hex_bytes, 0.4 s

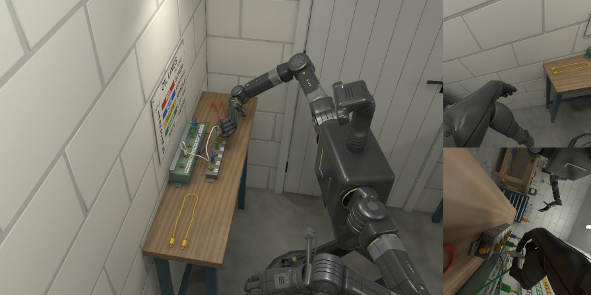R -20 1213 1376, -82 38 -43, 45 -5 -89, 2, tips 18 34 106, 20 58 107, 7 46 63, -10 43 55, -22 42 50. L 132 1039 566, -3 94 34, 100 0 8, 96, tips 15 12 123, 21 -106 124, 4 -106 125, -13 -107 122, -28 -104 102. Base. Camera 1296, 0 69 73, 100 0 0

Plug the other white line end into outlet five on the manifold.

81C80981F7FA7DA80BFFF800800800800800800800800800800800800800800800800800800800800800000800800800800800800800800800800800800800800800800800800
